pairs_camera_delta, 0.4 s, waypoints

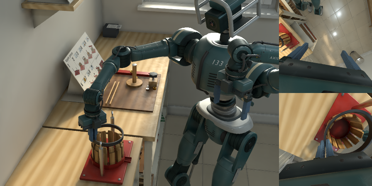R -201 193 1583, -5 86 52, 81 -26 52, 6. L 302 49 1228, -1 85 52, 59 43 -69, 110. Base. Camera 1158, 1 -85 -52

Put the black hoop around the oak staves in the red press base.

R: position x=+2 y=+3 z=+5 rotation rx=-0.4 ry=-1.2 rz=+1.9 grip=-6 | L: position x=+0 y=+0 z=+0 | base forward=+0 left=+0 turn_left=+0.0
